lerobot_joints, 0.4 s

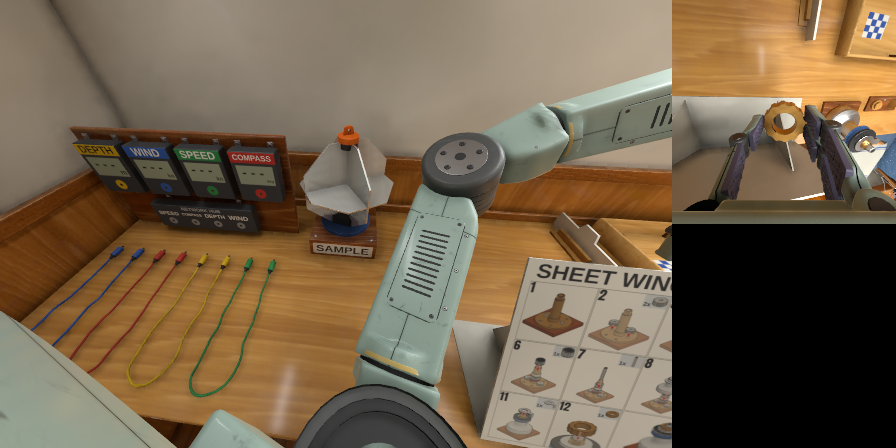R joints -5 114 74 70 65 98 -95, 678 -370 1080, -4 -25 -97, 38 -90 22, 50. Torso joints 603. Base. Camera 232 35 1339, 67 31 -67, 42 -91 0
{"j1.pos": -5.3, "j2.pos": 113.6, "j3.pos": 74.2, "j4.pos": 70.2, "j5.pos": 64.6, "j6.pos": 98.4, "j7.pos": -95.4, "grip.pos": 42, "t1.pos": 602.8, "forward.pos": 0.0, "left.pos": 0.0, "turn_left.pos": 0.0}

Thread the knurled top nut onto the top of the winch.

{"j1.pos": 0.1, "j2.pos": 118.8, "j3.pos": 67.6, "j4.pos": 61.2, "j5.pos": 65.3, "j6.pos": 99.5, "j7.pos": -107.6, "grip.pos": 33, "t1.pos": 603.3, "forward.pos": 0.0, "left.pos": -0.1, "turn_left.pos": 0.0}
